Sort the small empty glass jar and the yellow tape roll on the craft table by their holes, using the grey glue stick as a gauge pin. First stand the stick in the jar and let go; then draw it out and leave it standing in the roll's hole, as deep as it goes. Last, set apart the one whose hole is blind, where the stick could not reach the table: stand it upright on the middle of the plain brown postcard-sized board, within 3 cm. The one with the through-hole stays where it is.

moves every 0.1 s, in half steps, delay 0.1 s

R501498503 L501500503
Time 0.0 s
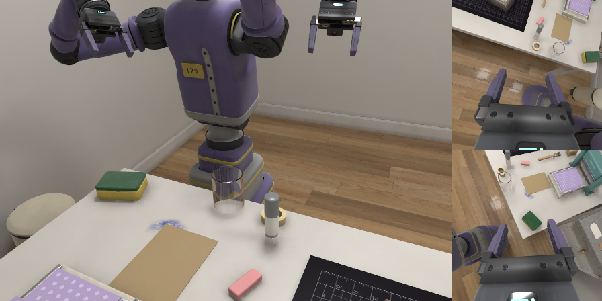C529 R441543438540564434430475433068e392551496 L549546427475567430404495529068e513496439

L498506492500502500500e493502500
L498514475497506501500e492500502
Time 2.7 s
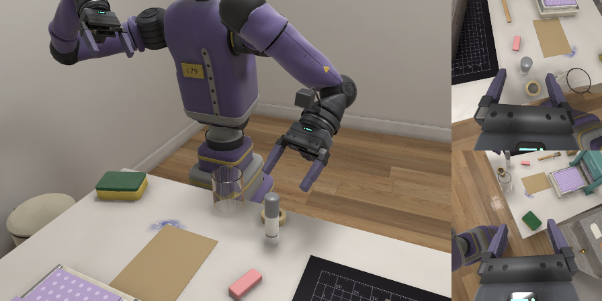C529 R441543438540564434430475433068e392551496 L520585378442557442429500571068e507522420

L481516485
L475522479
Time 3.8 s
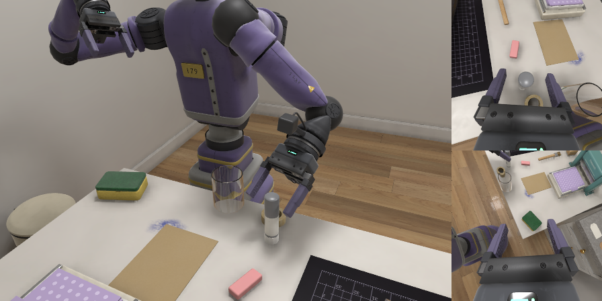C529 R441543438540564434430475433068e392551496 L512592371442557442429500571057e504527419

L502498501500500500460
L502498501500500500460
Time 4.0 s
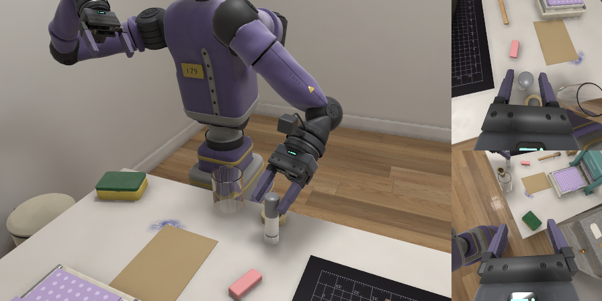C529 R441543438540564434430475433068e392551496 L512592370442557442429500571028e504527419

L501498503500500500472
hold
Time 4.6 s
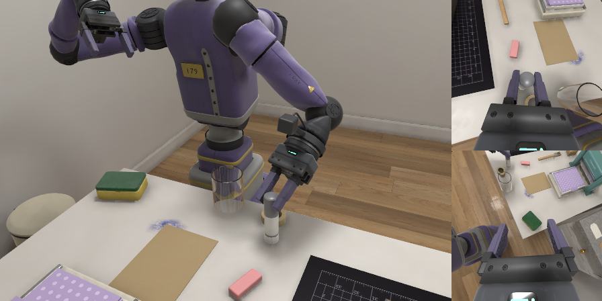C529 R441543438540564434430475433068e392551496 L512592371442558442429500571024e504527419

L501454503500504500500
L495432508497510501500
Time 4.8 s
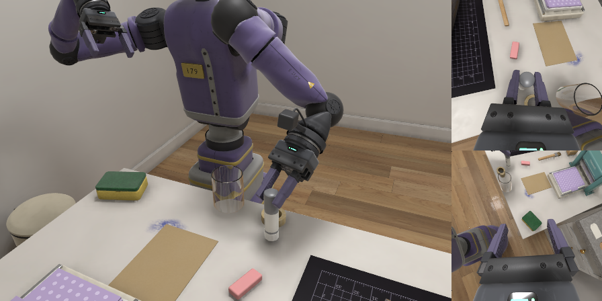C529 R441543438540564434430475433068e392551496 L512587371441558443430500572024e503524420

L489418517499514502500
L478416533500518500500
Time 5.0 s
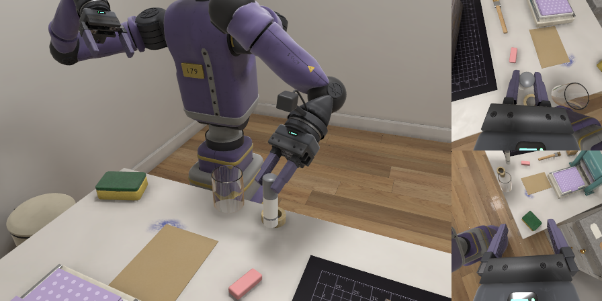C529 R441543438540564434430475433068e392551496 L511578372438557446434500575024e502519423

L466426552500518500500
L454452568500518500500e466462545
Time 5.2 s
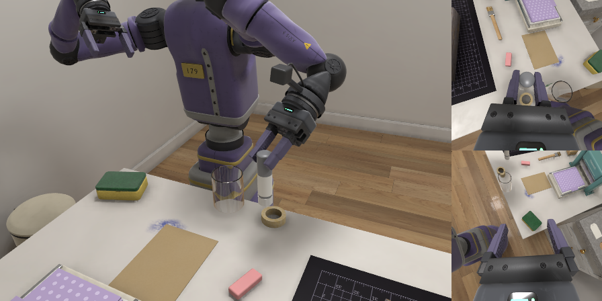C529 R441543438540564434430475433068e392551496 L507570378435558450439500579024e498513428

L446478579500520500500
L447494578502520501500
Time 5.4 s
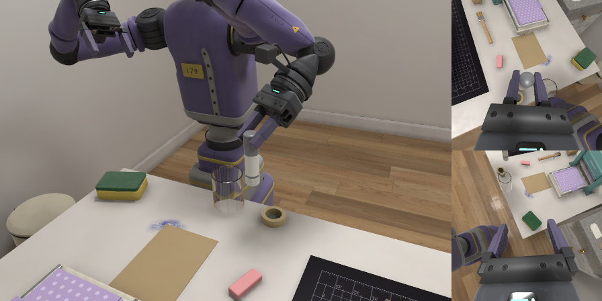C529 R440543438540564434430475433068e392551496 L500567388431558455446501584024e494510433

L454502570502516501500e474486533
L467510550501510503500e490484522
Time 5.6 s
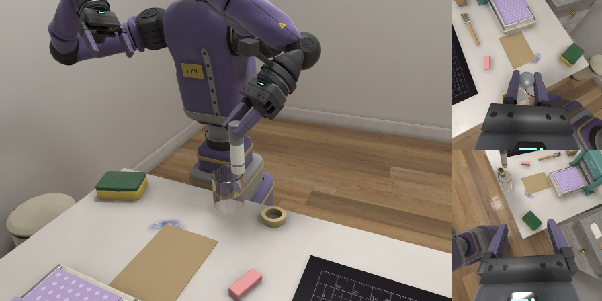C529 R440543438540564434430475433068e392551496 L496567393430557458449500586024e491508437

L481514533502506501500e496494509
L492510516500504500500
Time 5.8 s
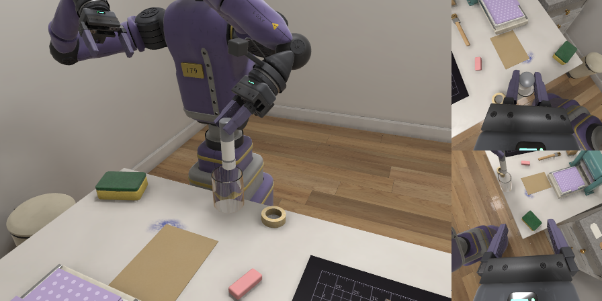C529 R440543438540564434430475433068e392551496 L494569397428557460451500587024e490507438

hold
hold
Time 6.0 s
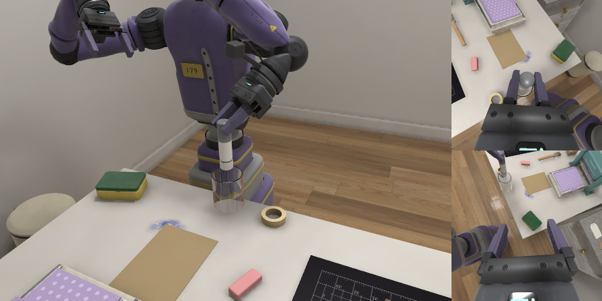C529 R440543438540564434430475433068e392551496 L493570398428557461452500588024e490507438

hold
L502520501
L503544499
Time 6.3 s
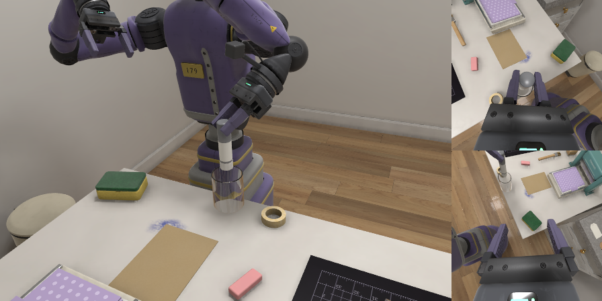C529 R440543438540564434430475433068e392551496 L493570398428557460452500588024e490508437

L503562499
L503570502
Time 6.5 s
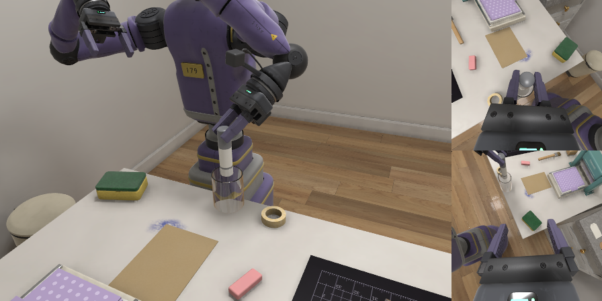C529 R440543438540564434430475433068e392551496 L493576397428557460452500588024e491513433

L502564504
L502550504503500499500e508536474
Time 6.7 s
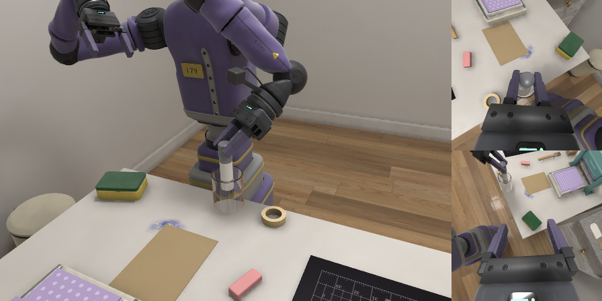C529 R440543438540564434430475433068e392551496 L493584397428557461452500588023e491518429

L503532502
L503518502
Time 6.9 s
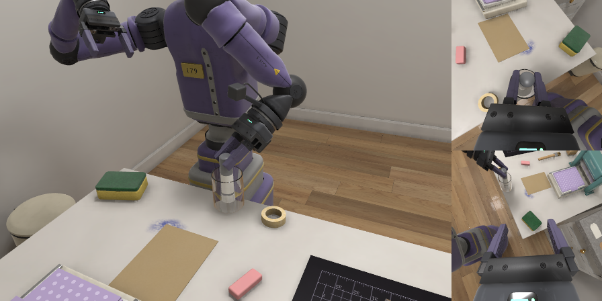C529 R440543438540564434430475433068e392551496 L493589397428557461452499588023e492521426

L501508503
L501502503498500499540
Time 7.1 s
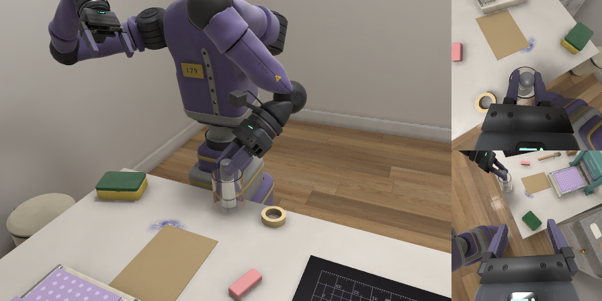C529 R440543438540564434430475433068e392551496 L493591397428558461452499588023e492522426

L502500501500500500540
L502500501500500500540
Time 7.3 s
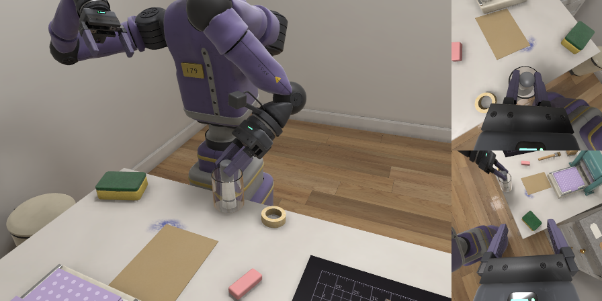C529 R440543438540564434430475433068e392551496 L493591398428558461452500588025e492522426

L502500501500500500536
hold
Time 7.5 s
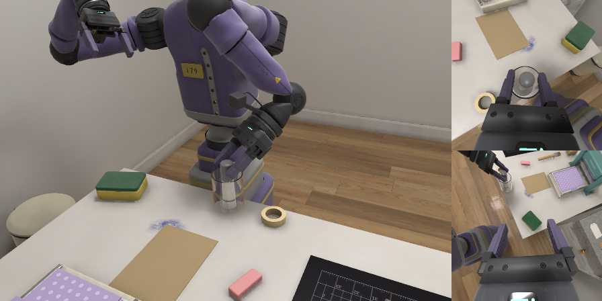C529 R440543438540564434430475433068e392551496 L493591397428558461452500588053e492522426

hold
hold
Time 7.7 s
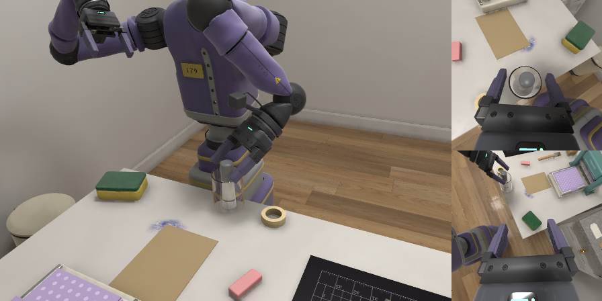C529 R440543438540564434430475433068e392551496 L493591397428558461452500588068e492522426

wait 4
L502498501
hold
hold
L501498503500500500460
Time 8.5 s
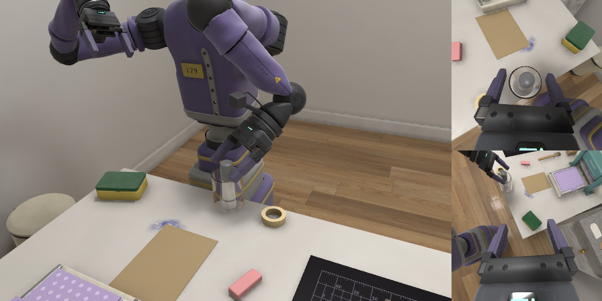C529 R440543438540564434430475433068e392551496 L493591397428558461452500588068e492522426

L501498503500500500460
L502500501500500500460
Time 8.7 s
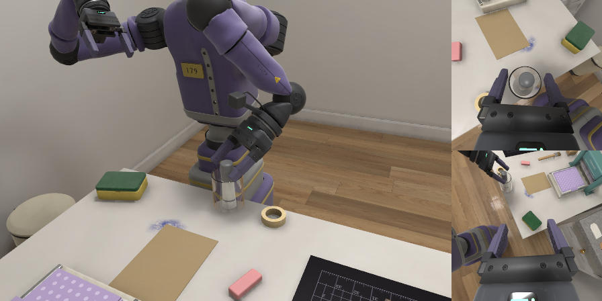C529 R440543438540564434430475433068e392551496 L493591397428558461452500588048e492522426

L502500501500500500460
L502498501500500500466
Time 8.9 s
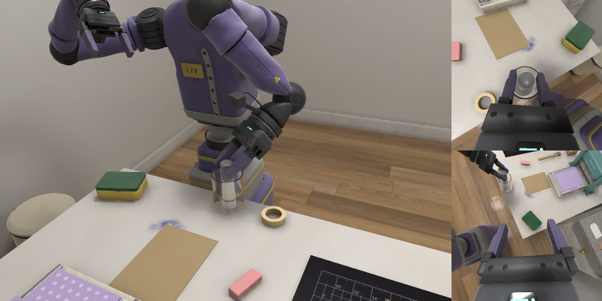C529 R440543438540564434430475433068e392551496 L493591397428558461452500588024e492522426

hold
L503496502
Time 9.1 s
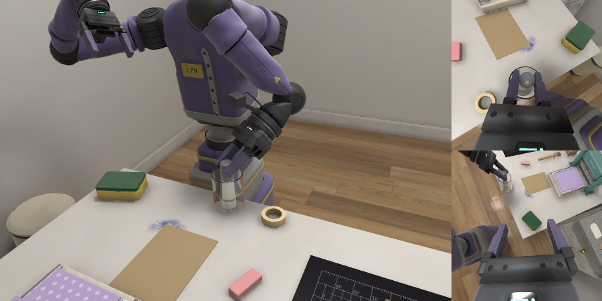C529 R440543438540564434430475433068e392551496 L493591397428558461452500588024e492522426

L503480502
L502460501
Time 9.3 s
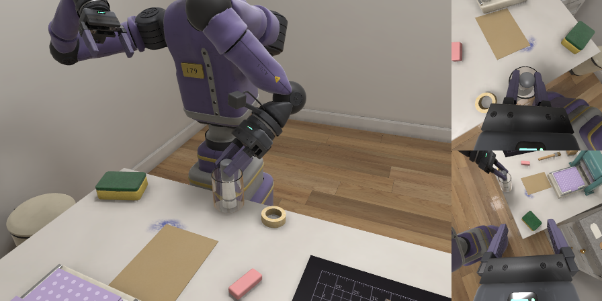C529 R440543438540564434430475433068e392551496 L493589397428558461452500588024e492520427

L501438503499498502500
L503420499499496502500
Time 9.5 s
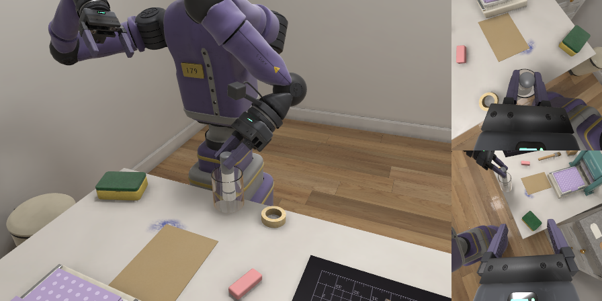C529 R440543438540564434430475433068e392551496 L493583397429558460451500587024e491516431

L514418493500494500500e503446543
L531424482500490500500
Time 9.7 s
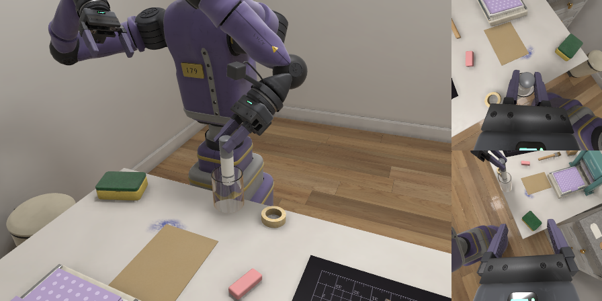C529 R440543438540564434430475433068e392551496 L494574397430558459449500586024e491509436

L555454467499488502500
L573488454499488502500
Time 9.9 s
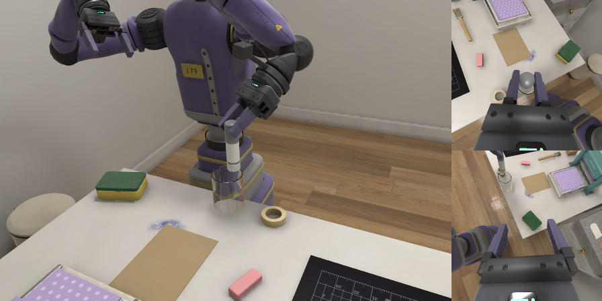C529 R440543438540563434430475433068e392551496 L500568393431558456446500584024e494506436

L576520454500488500500
L567542460500488500500
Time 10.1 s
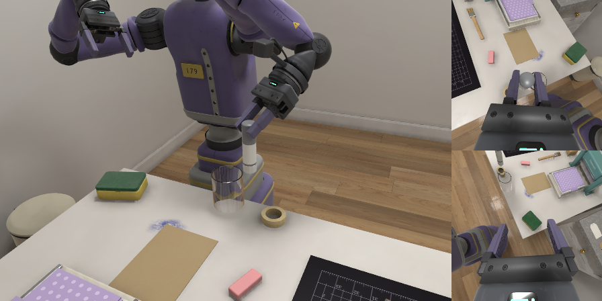C529 R440543438540564434430475433068e392551496 L508570388433558453442499582024e500508430

L545558475498488499500
L524566489498490499500e524542463
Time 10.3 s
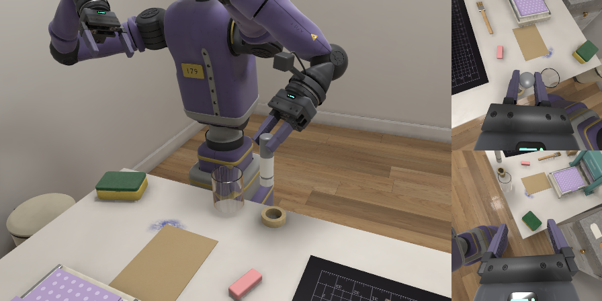C529 R441543438540564434430475433068e392551496 L513576384435557450439499579024e505513425

L509554497e517534473
L504538501
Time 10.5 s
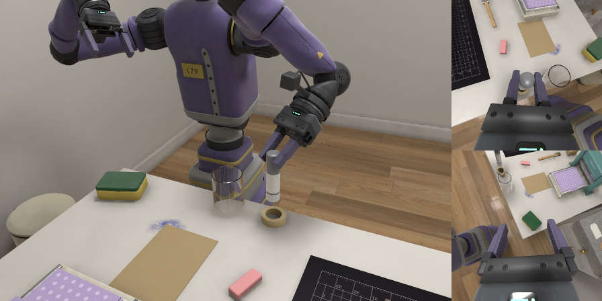C529 R441543438540564434430475433068e392551496 L514582384436557449437500578024e507516422

L502518504
hold
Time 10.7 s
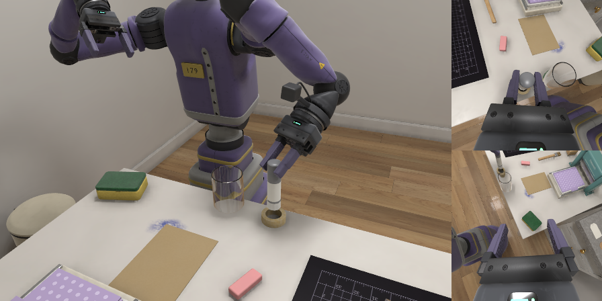C529 R441543438540564434430475433068e392551496 L515585384436557449437500578024e508518421

L501500503
hold
hold
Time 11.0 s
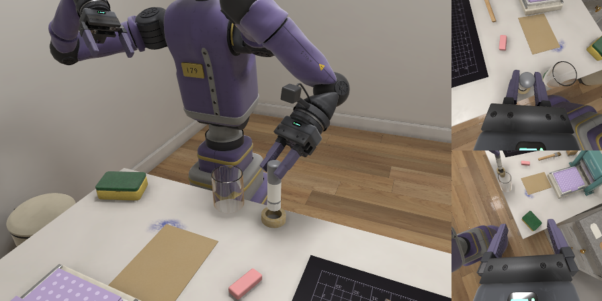C529 R441543438540564434430475433068e392551496 L515585384436557449437500578024e508518421

L499504502
L499512502
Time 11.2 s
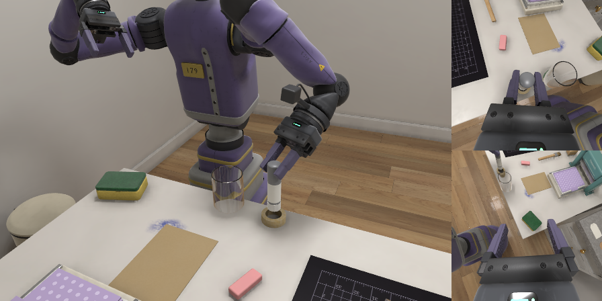C529 R441543438540564434430475433068e392551496 L515585384436557449437500578024e508519421

L499516502
L501516503
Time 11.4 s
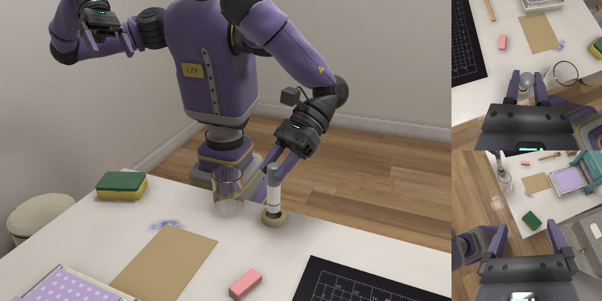C529 R441543438540564434430475433068e392551496 L514587384436557449437500578024e508520420

L501516503
L501514503e490524493
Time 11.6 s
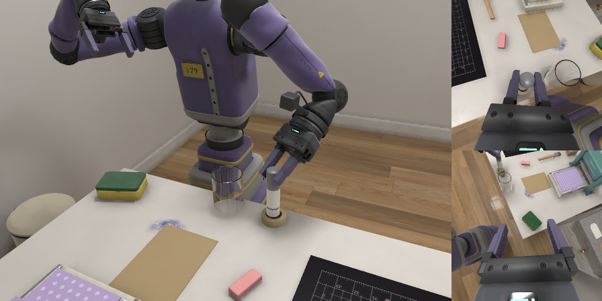C529 R441543438540564434430475433068e392551496 L514589384436557449437500578024e508522419

L501514503501500498500e487526494
L501514503e492522495
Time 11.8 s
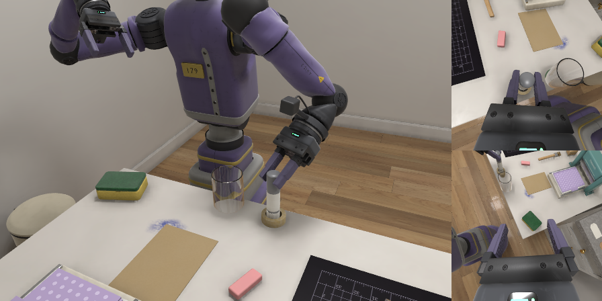C529 R441543438540564434430475433068e392551496 L514591384436558449437500578024e507524419

L501508503500500500500e495514497
hold
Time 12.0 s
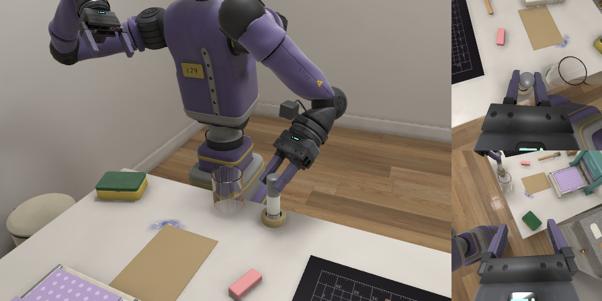C529 R441543438540564434430475433068e392551496 L514592384436558449437500578024e506526418

hold
hold
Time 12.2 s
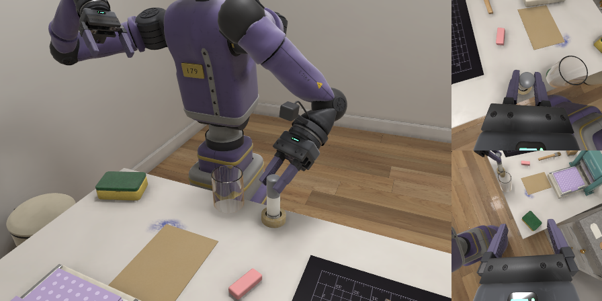C529 R441543438540564434430475433068e392551496 L514592384436558449437500578024e506526418

L501500503500500500540
L501500503500500500540
L502500501500500500540
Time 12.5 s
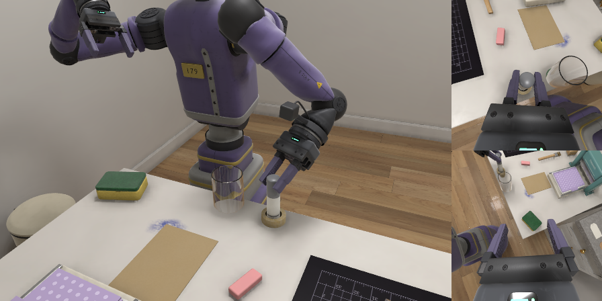C529 R441543438540564434430475433068e392551496 L514592384436558449437500578035e506526418

hold
hold
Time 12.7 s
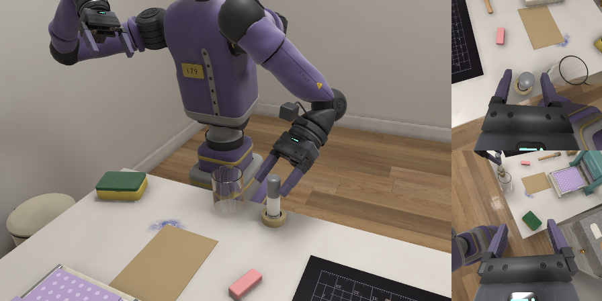C529 R441543438540564434430475433068e392551496 L514592384436558449437500578063e506526418

L501498503
hold
